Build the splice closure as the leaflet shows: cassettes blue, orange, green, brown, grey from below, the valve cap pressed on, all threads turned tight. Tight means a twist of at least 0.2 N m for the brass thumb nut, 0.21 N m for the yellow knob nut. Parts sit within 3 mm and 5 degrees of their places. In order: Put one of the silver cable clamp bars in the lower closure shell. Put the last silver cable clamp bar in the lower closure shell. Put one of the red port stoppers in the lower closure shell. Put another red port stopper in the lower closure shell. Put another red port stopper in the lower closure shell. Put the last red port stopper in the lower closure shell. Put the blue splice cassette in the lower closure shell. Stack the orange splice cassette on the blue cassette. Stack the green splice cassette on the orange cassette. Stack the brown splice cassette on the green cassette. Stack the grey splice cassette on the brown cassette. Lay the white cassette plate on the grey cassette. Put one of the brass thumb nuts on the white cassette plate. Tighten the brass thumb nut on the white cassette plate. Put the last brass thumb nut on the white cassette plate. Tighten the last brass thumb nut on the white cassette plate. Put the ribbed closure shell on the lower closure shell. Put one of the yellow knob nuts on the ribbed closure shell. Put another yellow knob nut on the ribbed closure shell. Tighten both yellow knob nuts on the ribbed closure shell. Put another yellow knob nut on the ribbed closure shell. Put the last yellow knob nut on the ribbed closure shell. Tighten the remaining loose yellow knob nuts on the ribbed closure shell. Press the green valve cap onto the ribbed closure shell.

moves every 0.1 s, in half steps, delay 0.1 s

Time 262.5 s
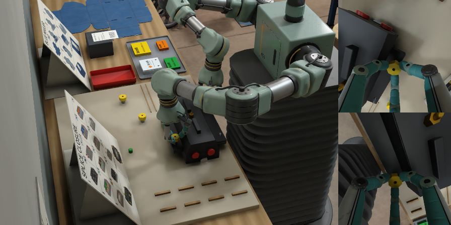C539 R529801634489599497428494569023t500481646i519508646m484510645e499723693 L498800585510599503456507410023t500519645i517488646m483491645e547732541

R503500503484640496500 L503500501514632504500
R503500503484640496500 L503500501513632502500t500494498i490511494m512504495
R503500503484638496500t500510496i485499494m508494497 L503500501513632502500
R503500503484638496500 L503500501514632504500
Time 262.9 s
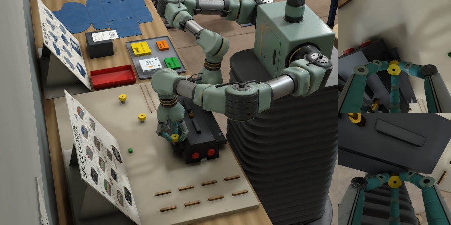C539 R529801634489599497506503600023t500480646i519508646m484509645e497731694 L498800586510599503405511471023t500518645i517488646m483491646e547730542

R503500503484638496500e493558504 L502500499516632504500
R503500503484640496500 L502500499516632504500i491511495m514504494
R503500503484640496500 L502500499513632502500
R503500503484640496500 L500500500514632504500
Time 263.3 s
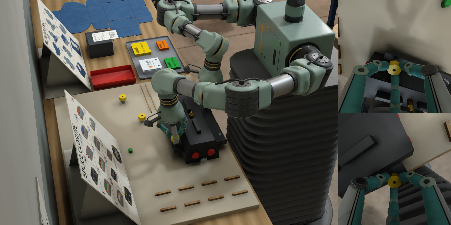C539 R529801635489599497579510560023t500479647i517508645m482508645e496740694 L498801586511599503413508549023t500519646i516488645m482491646e547728542

R503500501484638496500 L500500500514634504500
R503500501486638496500t500511495i489499496m511495496 L500500500516634504500
R503500501486638496500 L500500500514632504500i492510495m515502493
R503500501484640496500e506560492 L500500500513632502500
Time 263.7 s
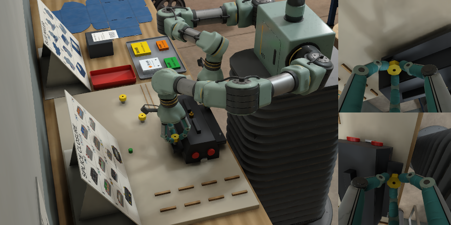C539 R529801635490599497594509467023t500480646i516509645m481508646e496751693 L498801586510599503487499599023t500519646i517489645m482491646e547726543

R503500501485640498500 L498500501514632504500
R503500501485634498500i491497497m513494494 L498500501513628502500
R502500499491596497500 L498500501511592503500t500491496i492508496m514502494
R502500499496550499500
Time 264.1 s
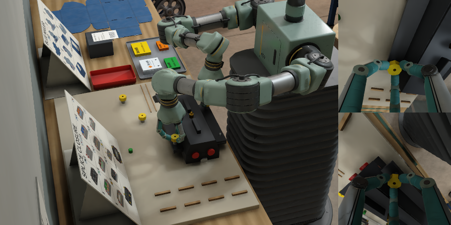C539 R529801635489599497538502408023t500481646i515510645m480509647e497760692 L498801585510599502561492579023t500520646i517490645m483491645e547725543

L499498503
L499498503500504500500
R501500502
hold
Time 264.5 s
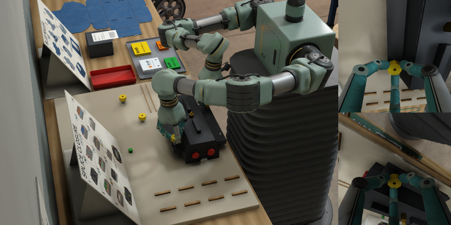C539 R529801635489599498526501403023t500481646i515510645m480509647e497761691 L498801585511599503570490571023t500520646i517490645m483491645e547725543

Rt500507497i493497498m511495495 Lt500492497i493506497m510502496
Rt500503499i497499499m504498498 Lt500497499i497502499m504500499
Rt500499500i501500500m499500500 Lt500501500i501500500m499500500
Rt500498500i502501500m498501500 Lt500502500i502499500m498499500
Rt500497500i503502500m498501500 Lt500503500i503498500m498498500
Rt500497500m497502500 Lm498498500
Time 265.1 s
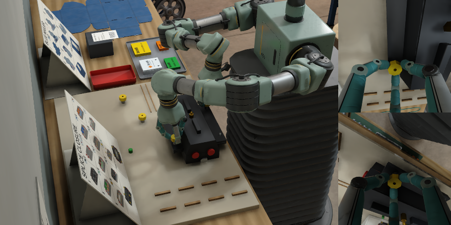C539 R529801635489599498526501403028t500479646i518511645m478510647e497761691 L498801585511599503570490571028t500523647i519489645m481491646e547725543

R503498501498500501500t500497500 Li501500500
Ri502501500
R503496501500494500500t500498500i502501501m500501500 L503496503500494500500i499501500
R503490501504456501500i503501501m501501500e494470508 L501490502496458499500t500501500i499500500
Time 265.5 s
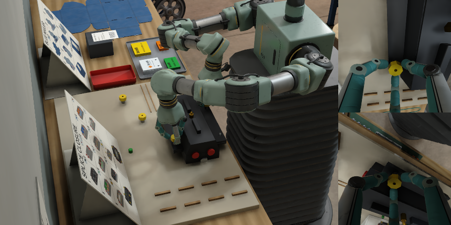C539 R529801635489599497526500403033t500476646i520512645m476511647e497761691 L498801585511599503570490571031t500524647i520489645m479490646e547725543

R503484503509410503500e493446511 L500484500491416497500i501499501m499498500
R505482503514376504500m501501500 L498482501486384496500i502498501
R505484503516364504500 L501484502486372496500
R503490503516362504500 L501492502484370496500t500501500i502499501m499499501
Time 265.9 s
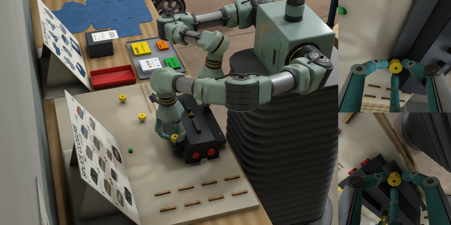C539 R529799635489599497579507440035t500475646i522513646m477513647e496750692 L497798585511599503516495599033t500525647i521488646m479488646e547724544

R503494501516362504500 L503494501484370496500
R503496501516362504500 L501496502484370496500
R503498501516362504500 L503496501487370498500
R501498504514362504500 L503498501487368498500
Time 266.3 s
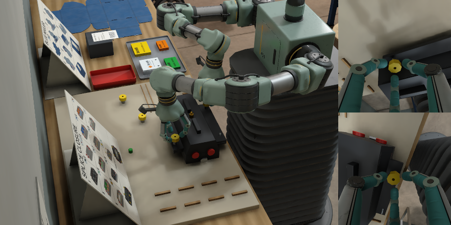C539 R529798635489599498599512511035t500475646i522513646m477513647e496743693 L497798585511599503448504586036t500526647i522488647m478487647e547725543

R501498504514362504500 L503498501487370498500
R503496501516362504500 L503498503484370496500
R503496501516362504500 L501496504484370496500
R503498501516362504500e507462502 L501496504486370496500
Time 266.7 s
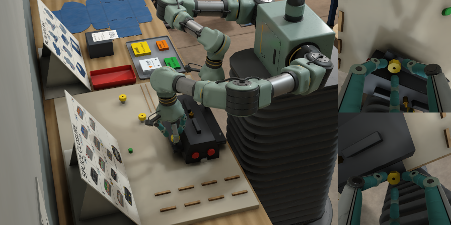C539 R529798635489599497547508588035t500475646i522513646m477513647e497731693 L497798585511599503401510511036t500526647i522488647m478487647e547727542

R501498502516362504500 L503498501486370496500
R501498502516360504500 L503498501486370496500
R501496502514360504500 L503498501484368496500
R503498501514360504500 L503498501484368496500
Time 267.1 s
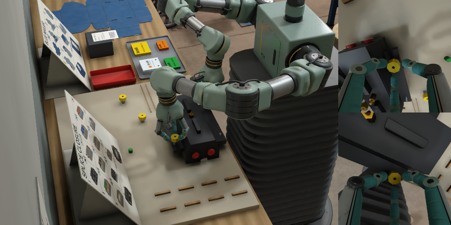C539 R529798635489599497473499596035t500475646i522513646m477513647e499726693 L497798585511599503418511444036t500526647i522488647m478487647e547729542

R503498503516362504500 L503498501486370496500
R503498503516362504500 L503498503486370496500e496512501
R501498502516362504500t500502500i498499500m504498499 L501500502487370498500t500496500i497501500m503502500
R500504500514362504500t500504500i496498500m505497499 L503502503484370496500t500494500i496502500m505503500
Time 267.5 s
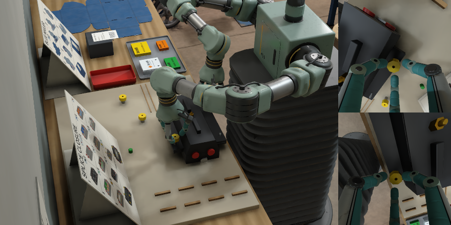C539 R529798635489599497410491542035t500475646i522513646m477513647e501718693 L497798585511599503485505401035t500526647i522488647m478487647e547731541

R499508503516362504500 L503508503486370496500t500494500i496502500
R498510501516362504500t500504500i496498500m504498500 L505510503486370496500t500498499i499501499m502501499
R498510501514372504500t500501500i498499500m502499500 L505512503487378498500t500495498i494503498m506503498
R501508502505446503500t500503498i494496497m506497497 L503508503494450500500t500493497i492504496m508504496
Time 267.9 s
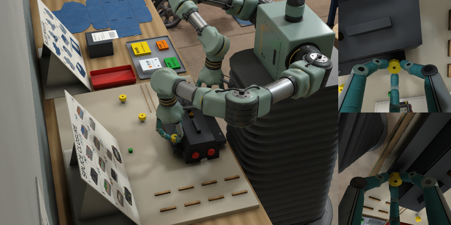C539 R529800635489599497410489459027t500479646i519512647m481510647e503713691 L498800585511599503561496421027t500521647i520489646m482490646e547735541

R503504501496538499500t500504498i493495496m509496496 L503504503504538501500t500492497i491505496m508505496
R503500501488608495500t500506498i491494496m511495496 L501500504511604503500t500492497i490505496m508505496
R503500501484634495500t500506498i490494496m511494495 L501500502514628504500t500491497i490506496m510504496
R503500503484640496500t500507498i488495495m512492495 L503500501514632504500t500491496i489507495m511505495
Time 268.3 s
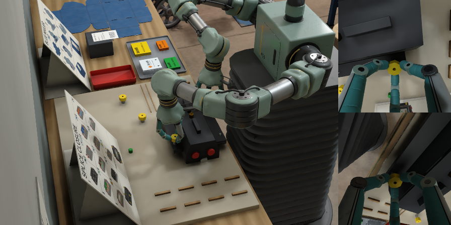C539 R529801635489599497401489489024t500481645i518509646m483510646e502715692 L498801585511599503535499406023t500520646i518489646m483492646e547735541

R503500501484642496500t500508497i487495494 L503500501514634504500
R503500501484642496500i486495494 L503500501514634504500i489509495m511505495
R501500502484642496500m510492495 L503500501514634504500
R501500502484640496500 L503500501514632504500
